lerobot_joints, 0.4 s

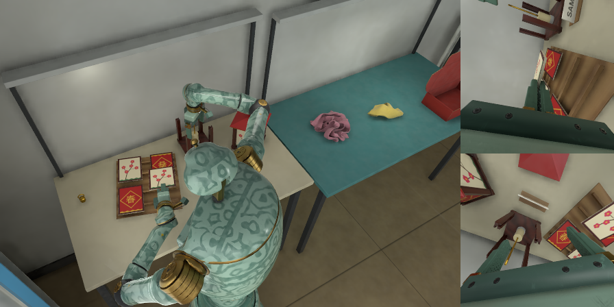R joints 58 82 -41 110 137 -131 73, 377 -454 260, 0 0 -100, 0 100 0, 110. L joints 46 14 -85 110 -2 -51 -17, 388 -164 151, 57 -78 -26, -15 21 -97, 3. Torso joints 388. Base. Camera -204 544 1445, 24 -60 -77, -91 -41 3
{"right_j1.pos": 58.3, "right_j2.pos": 82.3, "right_j3.pos": -40.8, "right_j4.pos": 110.0, "right_j5.pos": 137.5, "right_j6.pos": -130.6, "right_j7.pos": 73.1, "right_grip.pos": 100, "left_j1.pos": 45.6, "left_j2.pos": 13.7, "left_j3.pos": -84.9, "left_j4.pos": 110.5, "left_j5.pos": -1.7, "left_j6.pos": -50.5, "left_j7.pos": -16.9, "left_grip.pos": 3, "t1.pos": 388.2, "forward.pos": 0.0, "left.pos": 0.0, "turn_left.pos": 0.0}

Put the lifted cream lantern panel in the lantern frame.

{"right_j1.pos": 59.2, "right_j2.pos": 82.4, "right_j3.pos": -40.0, "right_j4.pos": 110.9, "right_j5.pos": 139.0, "right_j6.pos": -129.5, "right_j7.pos": 73.4, "right_grip.pos": 64, "left_j1.pos": 45.6, "left_j2.pos": 13.5, "left_j3.pos": -85.3, "left_j4.pos": 110.6, "left_j5.pos": -4.1, "left_j6.pos": -52.5, "left_j7.pos": -18.2, "left_grip.pos": 0, "t1.pos": 388.2, "forward.pos": 0.0, "left.pos": 0.0, "turn_left.pos": 0.0}
